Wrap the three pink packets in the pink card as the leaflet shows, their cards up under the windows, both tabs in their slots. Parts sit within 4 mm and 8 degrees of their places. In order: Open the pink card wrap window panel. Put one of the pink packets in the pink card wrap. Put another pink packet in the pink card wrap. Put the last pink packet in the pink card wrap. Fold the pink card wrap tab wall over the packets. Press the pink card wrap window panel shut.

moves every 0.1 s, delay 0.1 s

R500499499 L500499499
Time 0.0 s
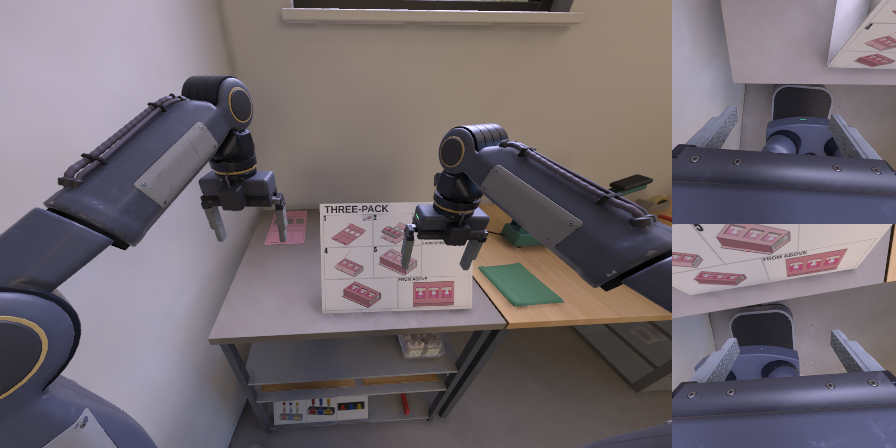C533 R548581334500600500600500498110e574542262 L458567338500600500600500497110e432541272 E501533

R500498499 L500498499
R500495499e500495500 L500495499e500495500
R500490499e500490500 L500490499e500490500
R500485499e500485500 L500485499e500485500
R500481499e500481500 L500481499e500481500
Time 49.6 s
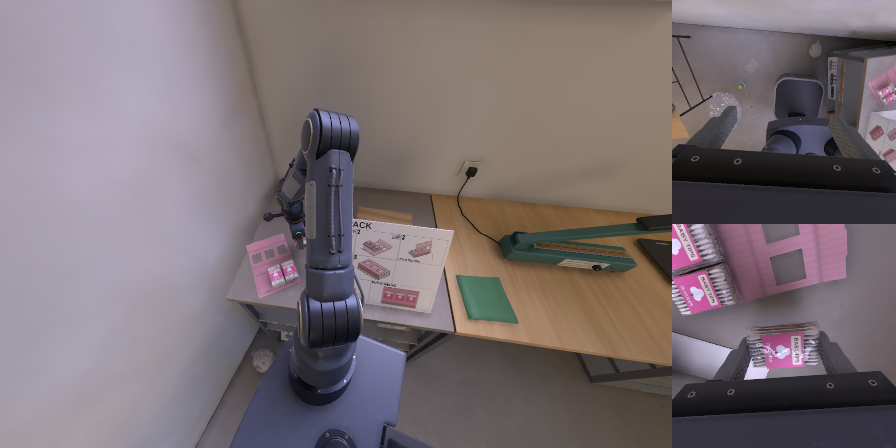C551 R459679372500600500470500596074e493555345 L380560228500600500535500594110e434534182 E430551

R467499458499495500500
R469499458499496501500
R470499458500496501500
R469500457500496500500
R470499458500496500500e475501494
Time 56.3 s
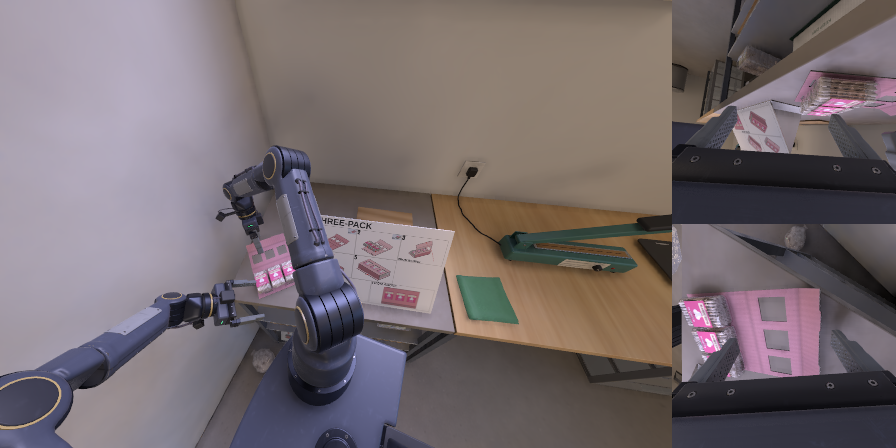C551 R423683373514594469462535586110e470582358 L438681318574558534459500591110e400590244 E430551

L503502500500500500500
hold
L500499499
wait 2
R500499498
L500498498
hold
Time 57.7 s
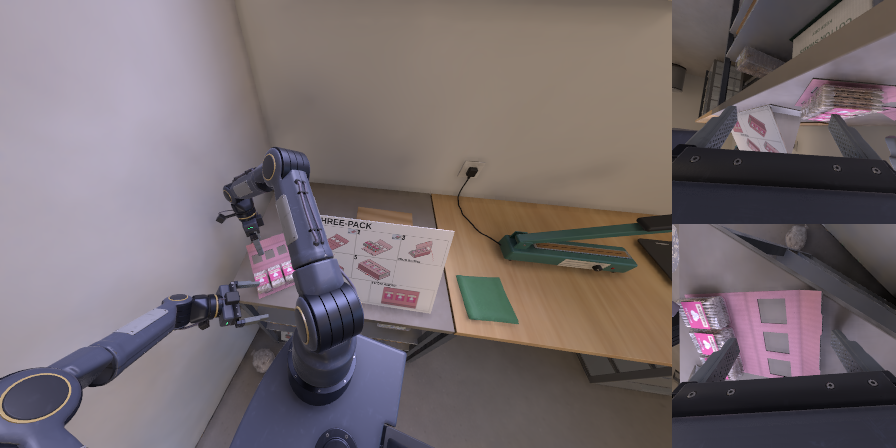C551 R423686372514594469461535585110e469583358 L439684318575557535458500591110e400592245 E430551

L501506499
R501501499 L501507499
L500507498
hold
hold
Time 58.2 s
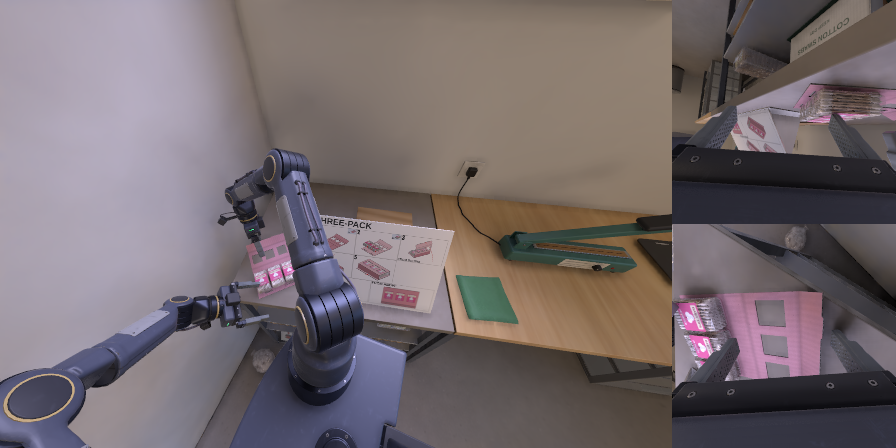C551 R423688372514594469461534585110e469584359 L438685319575556536458497591110e399594245 E430551

hold
R502499495501500500500
R504499491
R504495490
R504490492
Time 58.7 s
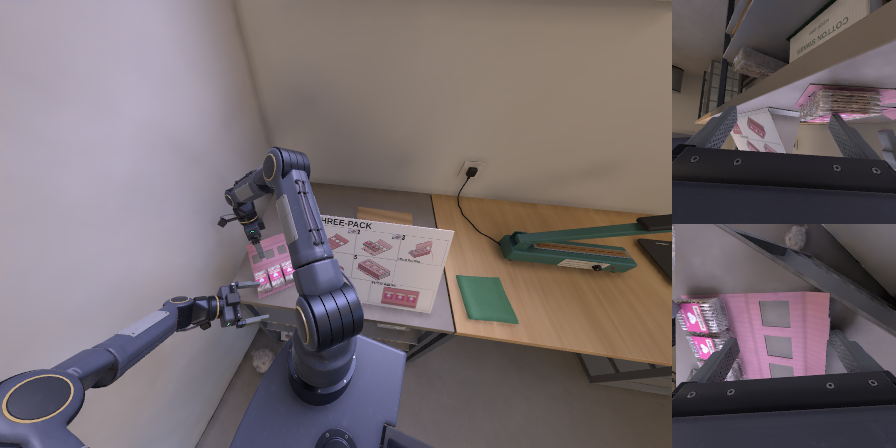C551 R425687370514594469461534586110e470582358 L438685319575556536458497591110e399594245 E430551

R503485493
R503482493
R503479492e508488496
R504478491
R506476489
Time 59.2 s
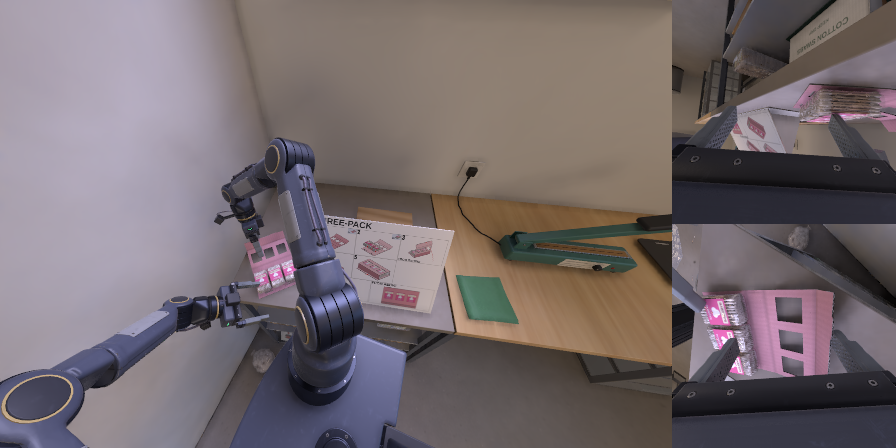C551 R426677366514594470461533586110e473574356 L438685319575556536458497591110e399594245 E430551

R506475486
R507475483501500500500
R508477481503500501500
R510479479505500503500
R511482477507500504500
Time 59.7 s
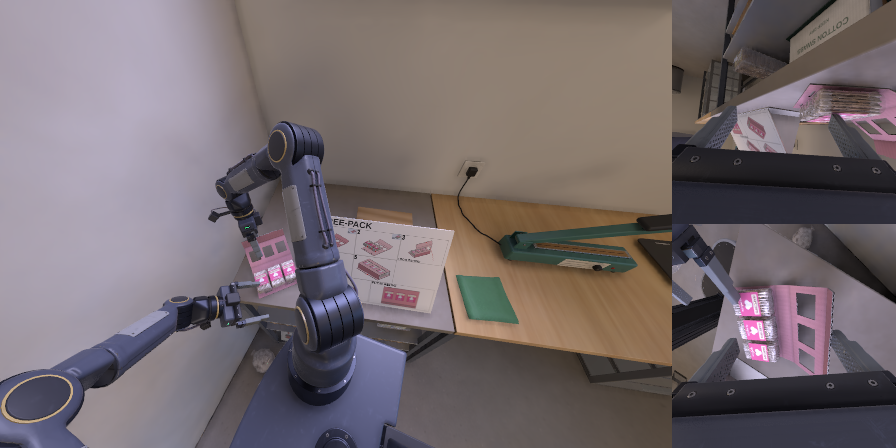C551 R430665358512596474460529587110e480561348 L438685319575556536458497591110e399594245 E430551

R512485475508500503500
R512487474507500503500
R512491473507500503500 L501505497
R512494473507500503500
R513497471507500503500
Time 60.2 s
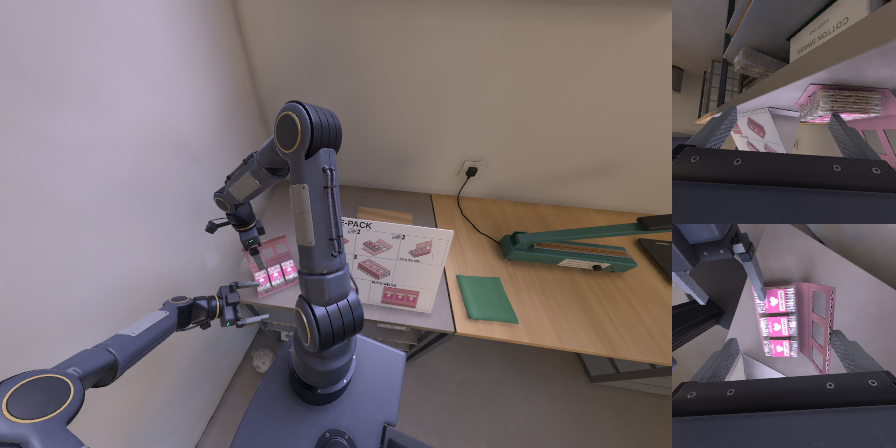C551 R436660344505599489459513590110e488548336 L438685319575556536458497591110e399594245 E430551

R513499472507500503500
R513502472507500503500
R513505472506500503500
R513508473504500502500
R512510474
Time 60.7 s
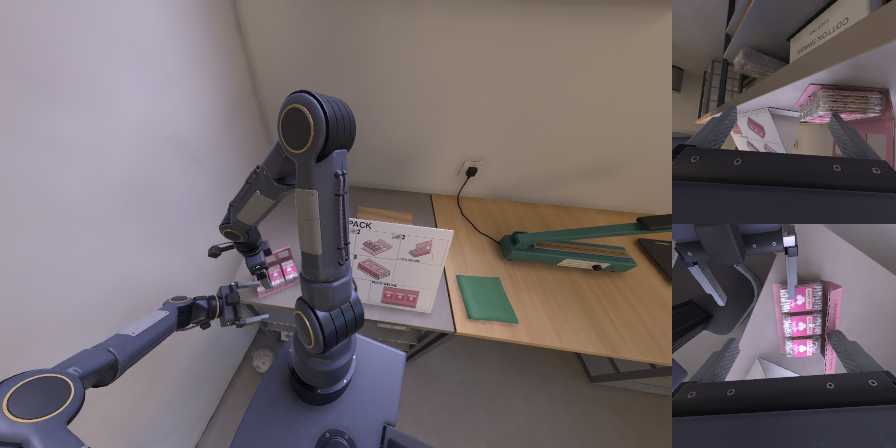C551 R443662329500600501459499591110e491542328 L438685319575556536458497591110e399594245 E430551

R511512475
R510515477
R509517481
R508518484
R506516487
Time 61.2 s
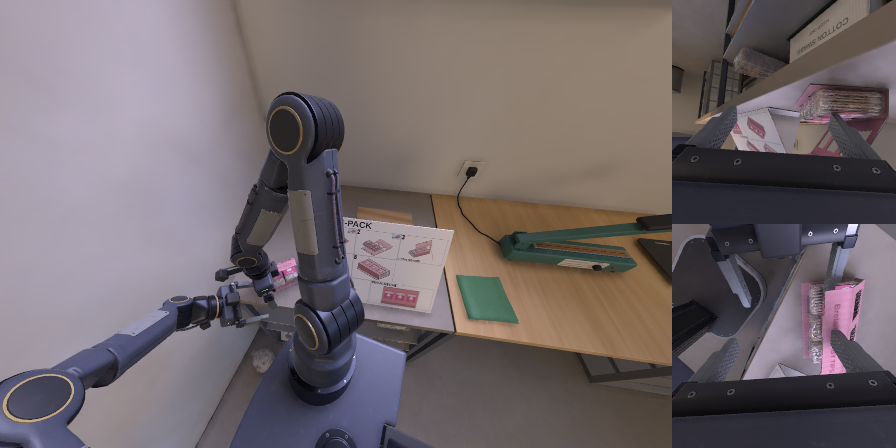C551 R447670319500600501459499591110e485543329 L438685319575556536458497591110e399594245 E430551

R505515490
R503509494
hold
hold
hold
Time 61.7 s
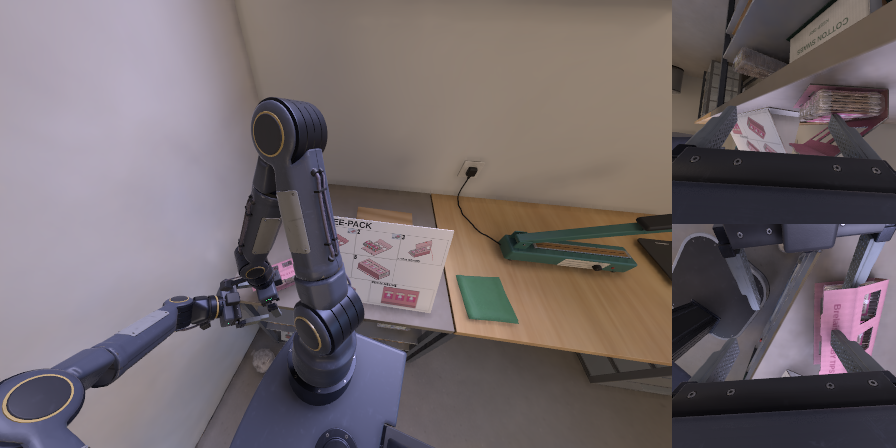C551 R449674317500600501459499591110e481545331 L438685319575556536458497591110e399594245 E430551

L502502497
L502499497
L501496497
L499495497
R501501498 L492495495
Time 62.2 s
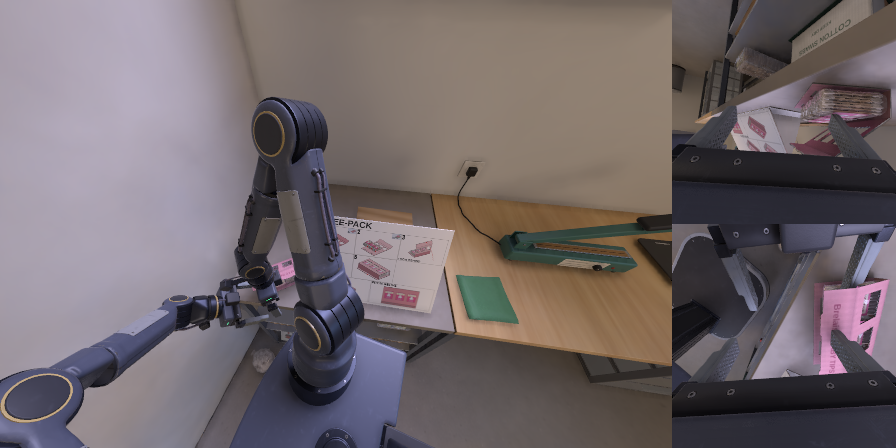C551 R449674317500600501459499591110e481545331 L438683318575557534458500591110e399592245 E430551

R501502498 L485496492
R501505497 L480497495
R502508495 L480498502
R503512494e483509508 L481499514
R503515494e479512509 L482499525
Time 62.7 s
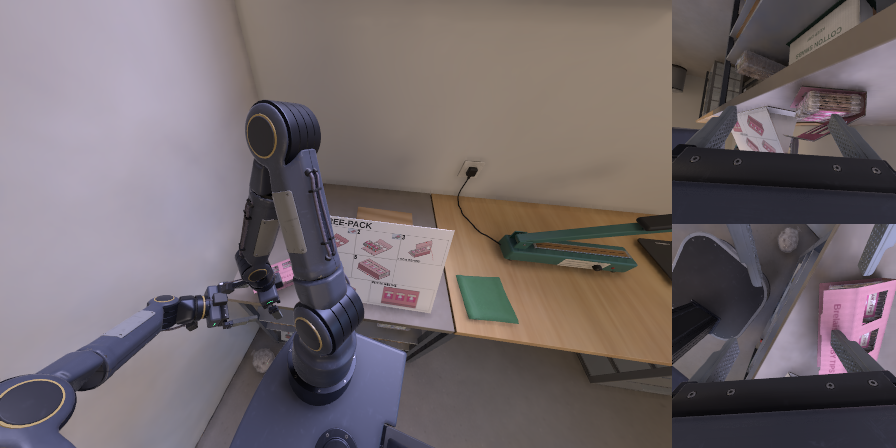C551 R449677315500600501459499591110e476547333 L428682319575557534458500591110e398594245 E430551

R503518495 L485499531
R502517496 L491499530
R501514497 L502499525
R500510498 L512501518
R501506498 L519502513
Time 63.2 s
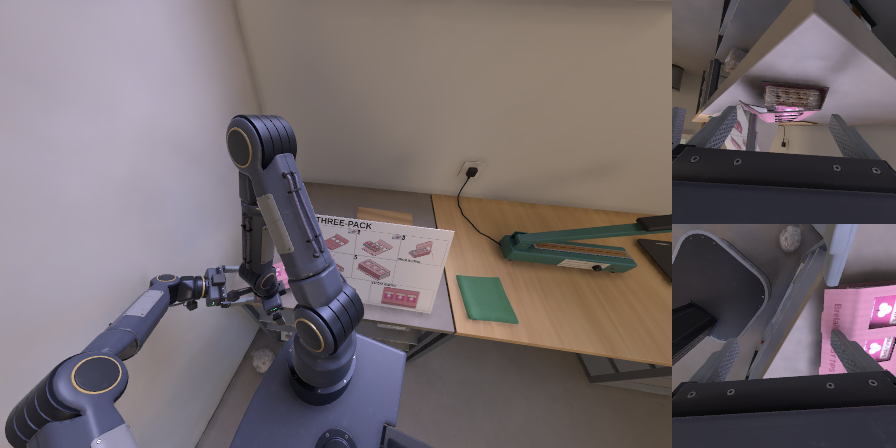C551 R450686314500600500459500591110e466554336 L426683334575557534459500591110e404604253 E430551

R501503499 L520503509
R501501499 L516506503
L510509499
L505510497
L502510497
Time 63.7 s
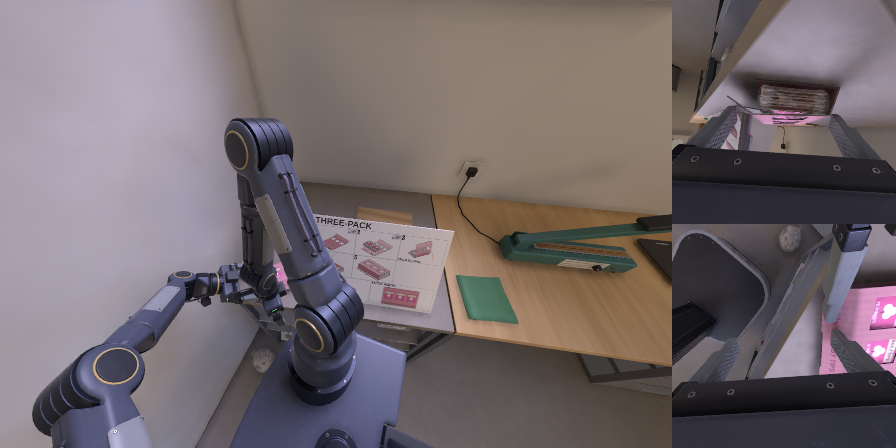C551 R450686314500600500459500591110e465554336 L433687336575557534458500591110e406606255 E430551

L501510497
L501509498501500500494
L501508498
L500506499500500500490
L500503499499500501490
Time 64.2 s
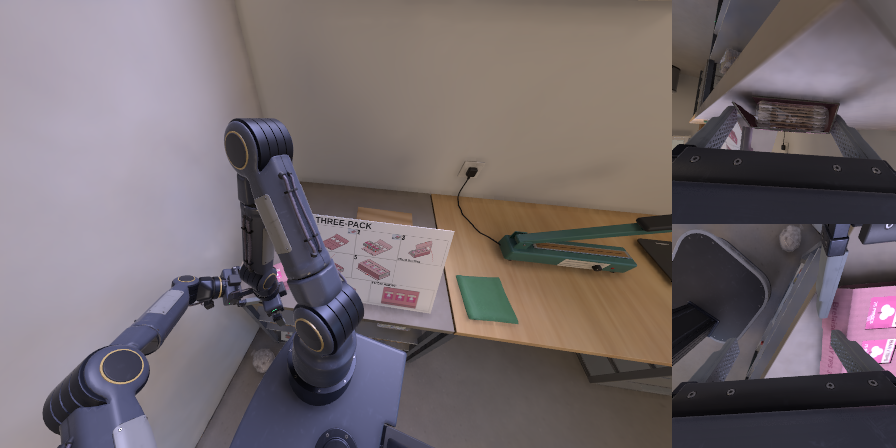C551 R450687314500600500459500591110e465554336 L433691336575556535458500591101e406610255 E430551

L500502500499500501490
hold
L500500500500500500497
hold
hold
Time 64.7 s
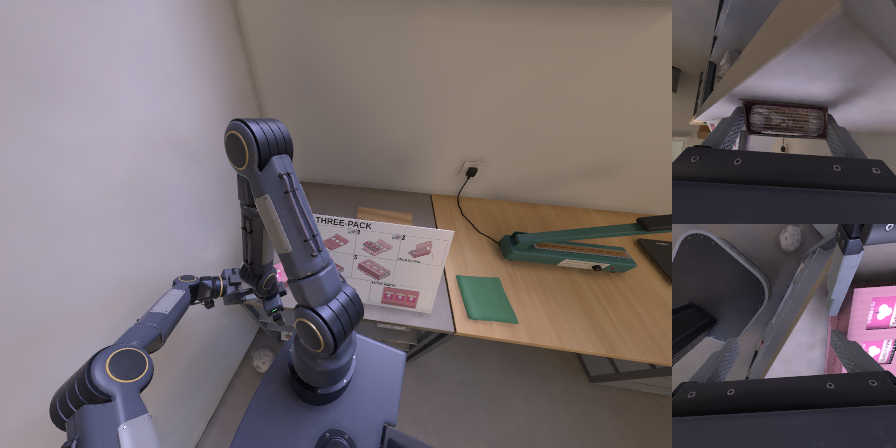C551 R450686314500600500459500591110e465554336 L432691336575557534458500591090e407610256 E430551

hold
R501494498
R501488498 L500498500
R500485500
R498486503
R496490509
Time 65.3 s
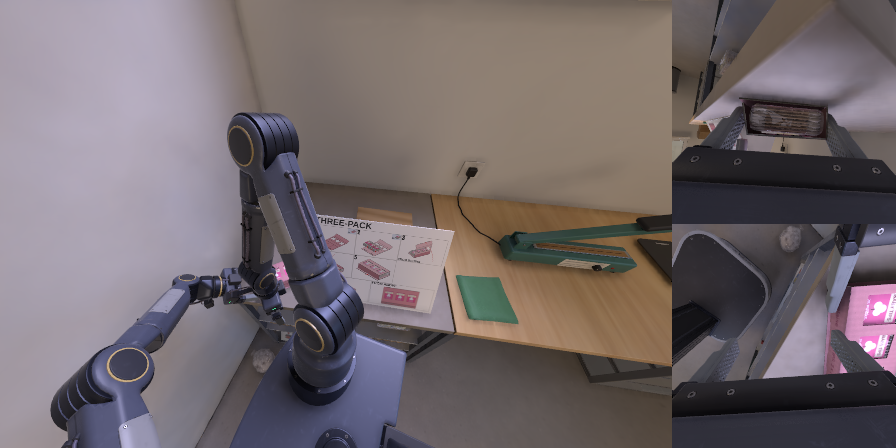C551 R450682314500600500458500591110e471550333 L432691336575557534458500591090e407611256 E430551

R494495513
R494501513
R496506510
R498509505
R499509501
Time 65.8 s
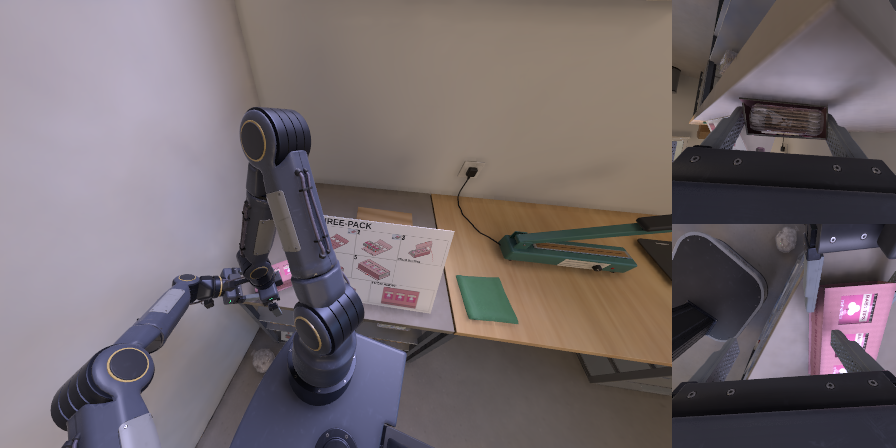C551 R447682320500600500459500591110e472551336 L432691336575557534458500591090e407611256 E430551

R500508499
R500507499 L501499499501500501496
R501505499500500500500
R501503499 L500499499500500500492
L500499500
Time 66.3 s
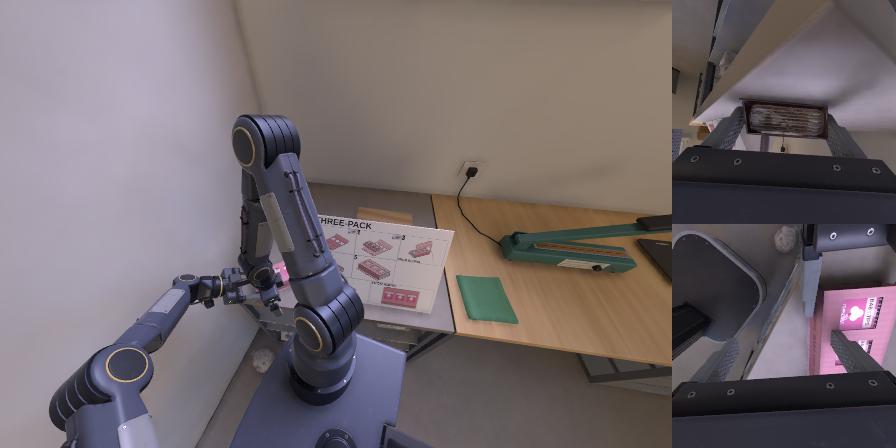C551 R447685321500600500458500591110e469553336 L432691336574557534458499591090e407610256 E430551

hold
R500503499 L500499499500500500497
hold
L500499500501500500494
hold
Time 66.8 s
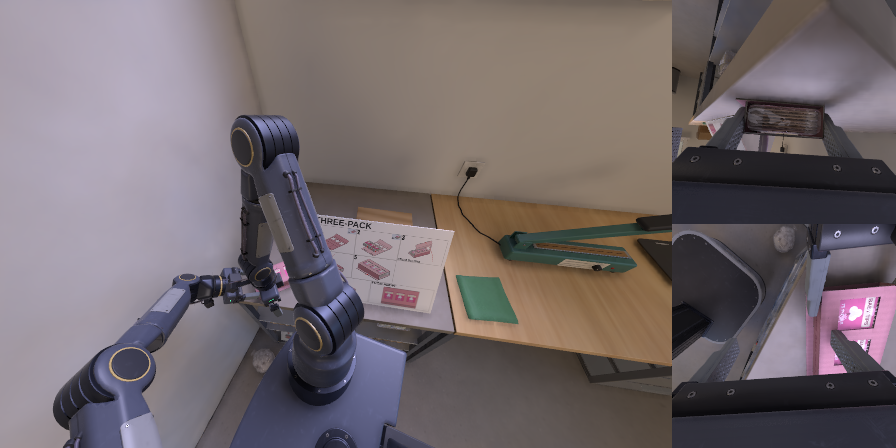C551 R447686321500600501459499591110e468553336 L432691337574557534458500591082e407611256 E430551

hold
hold
R501502498
hold
hold
L500499500500500500518
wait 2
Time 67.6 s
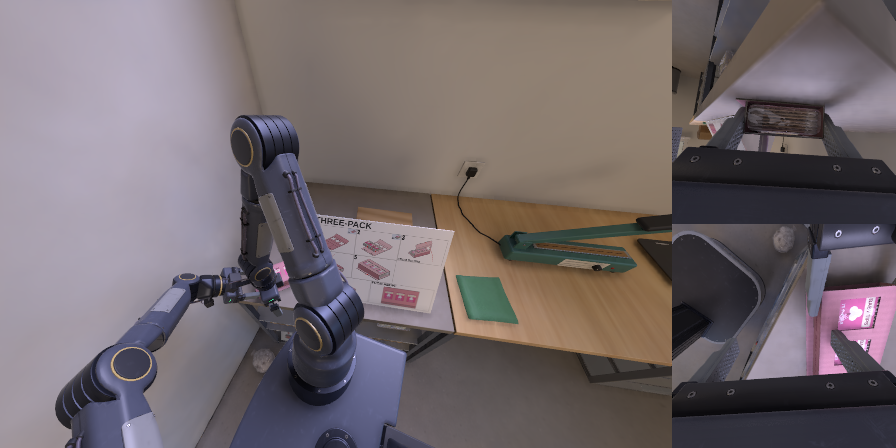C551 R447686321500600501459499591110e468553336 L432691337575557534459500591089e407611257 E430551

hold
L501499498
hold
R501498498 L499494498
R502490498 L496485497
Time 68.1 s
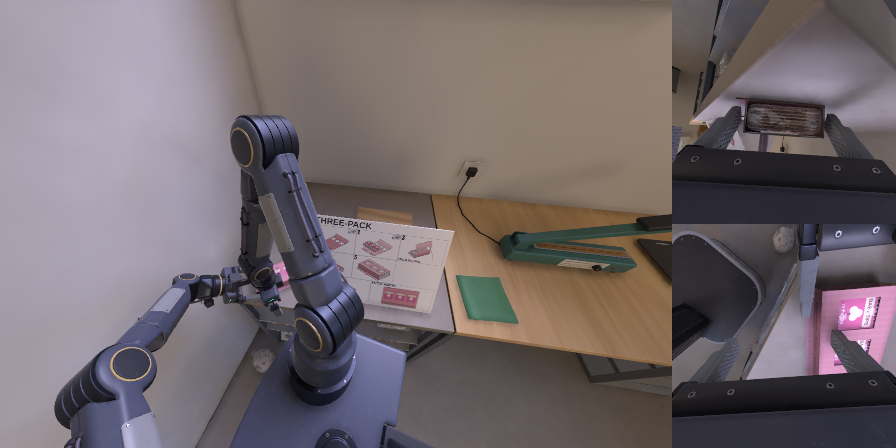C551 R447685321500600501458499591110e469553336 L432690337575557534458500591100e407611256 E430551

R503478499 L494472493
R505467500 L493461486
R506462500 L494457478
R507461501 L496458470
R506467501 L498466469500501500500
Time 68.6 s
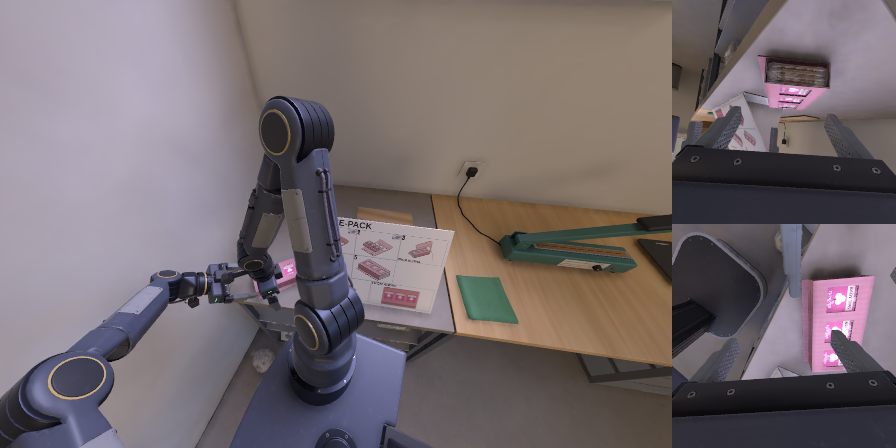C551 R449669321500600500459500591110e488543328 L428672328574557534458500591100e402591248 E430551

R505475501 L499475476
R503485500 L500485485
hold
hold
hold
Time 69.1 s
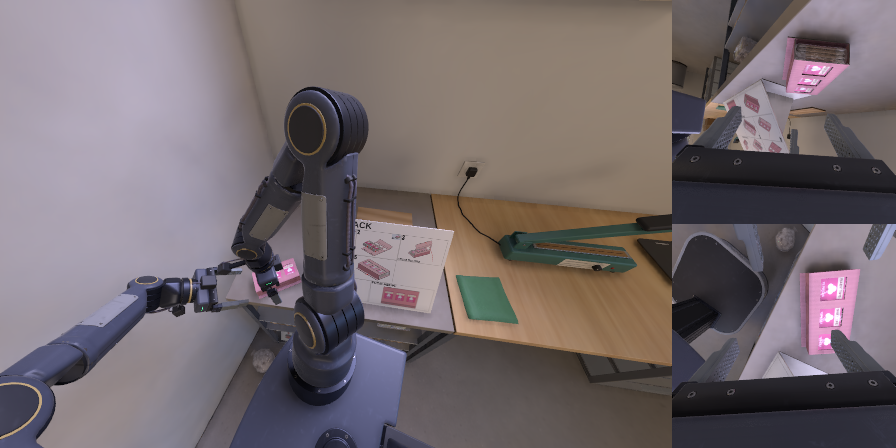C551 R450662322500600500458500591110e495539323 L428665322575557534459500591100e401583242 E430551

hold
hold
hold
hold
hold
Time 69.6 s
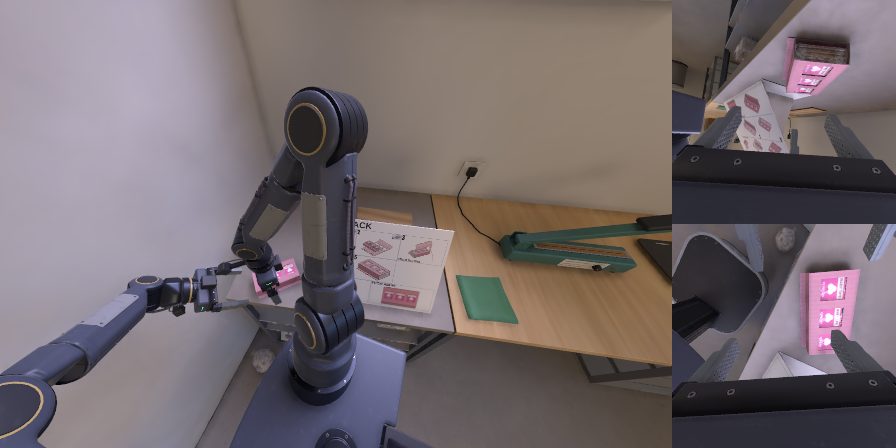C551 R450662322500600500458500591110e495539323 L428665322575557534459500591100e401583242 E430551

hold
hold
hold
hold
hold
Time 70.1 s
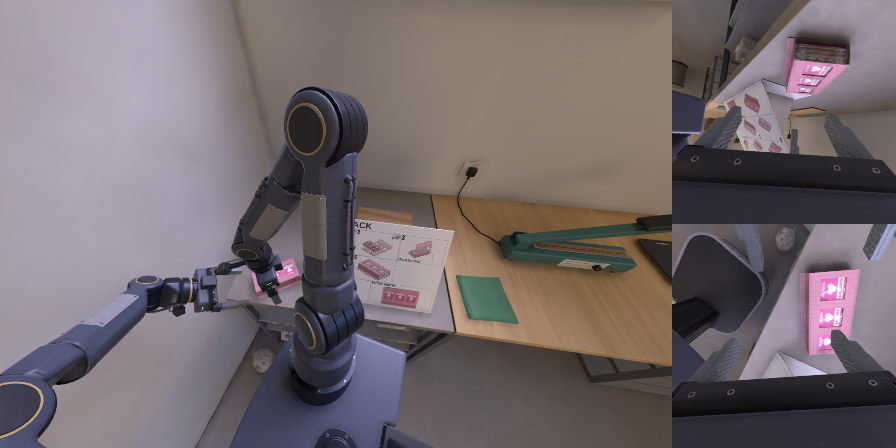C551 R450662322500600500458500591110e495539323 L428665322575557534459500591100e401583242 E430551

done
